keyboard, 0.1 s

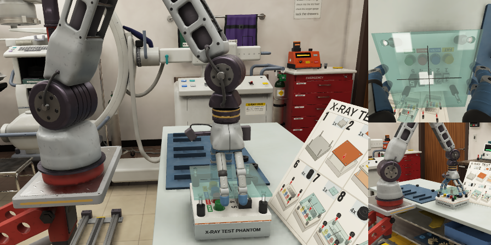R 89 316 623, 2 100 0, -3 0 100, 126, tips 18 -87 137, 18 85 138, -18 85 138, -18 -87 137. Base. Camera 405, -1 26 97, 100 3 0

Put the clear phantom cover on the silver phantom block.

> f2 x1
